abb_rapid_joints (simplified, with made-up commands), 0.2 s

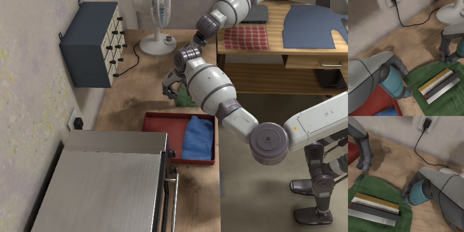R joints 99 52 -82 102 58 -63 67, 777 -204 863, -14 21 -97, 98 -13 -17, 0, tips 20 51 154, 28 66 156, 5 62 154. L joints 94 24 -68 86 60 -82 49, 796 -26 895, -34 -10 -94, -93 18 32, 46, tips 22 -25 153, 30 -91 154, 6 -91 154. Torso joints 436. Base. Camera 700 984 1855, 9 -67 -74, -100 -9 -4
T_ROB_R: MoveAbsJ [98.7,52.1,-82.5,101.7,57.6,-63.1,67.1], v10, fine, tool0;
T_ROB_R: g_MoveTo 0.0;
T_ROB_R: Set_thumb [20.3,51.3,153.9];
T_ROB_R: Set_index [28.4,66.2,155.7];
T_ROB_R: Set_middle [5.2,62.4,153.7];
T_ROB_L: MoveAbsJ [94.3,24.3,-67.7,86.0,60.0,-81.6,49.0], v10, fine, tool0;
T_ROB_L: g_MoveTo 46.4;
T_ROB_L: Set_thumb [21.6,-24.6,153.3];
T_ROB_L: Set_index [29.8,-91.4,154.5];
T_ROB_L: Set_middle [5.7,-91.5,154.3];
Set_torso [435.9];
Set_base [0.0,0.0,0.0];

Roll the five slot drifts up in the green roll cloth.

T_ROB_R: MoveAbsJ [99.1,52.6,-82.4,101.2,59.6,-61.8,61.7], v40, fine, tool0;
T_ROB_R: Set_thumb [23.4,75.7,144.4];
T_ROB_R: Set_index [28.6,47.2,148.0];
T_ROB_R: Set_middle [6.0,56.2,150.4];
T_ROB_L: MoveAbsJ [94.9,22.2,-67.6,81.3,62.4,-82.9,46.7], v100, fine, tool0;
T_ROB_L: g_MoveTo 46.7;
T_ROB_L: Set_thumb [21.8,-24.3,153.3];
T_ROB_L: Set_index [29.8,-91.3,154.1];
T_ROB_L: Set_middle [5.7,-91.3,154.4];
Set_base [-0.1,0.0,0.0];
